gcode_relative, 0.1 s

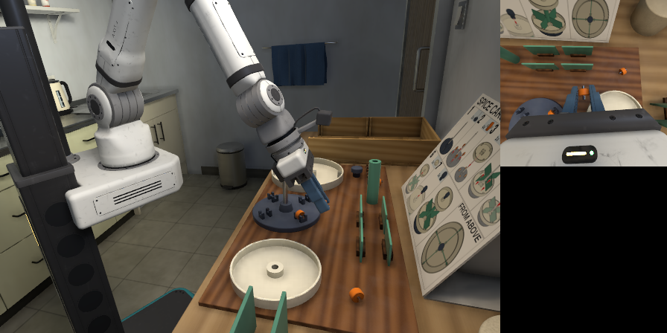R 222 -538 122, 25 -44 -86, -81 -58 5, 21. Base. Camera -226 -860 428, 60 71 -38, 74 -67 -8

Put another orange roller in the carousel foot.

G91 G1 X-0.1 Y14.3 Z0.4 A-0.1 B-0.5 C3.9 S0.0
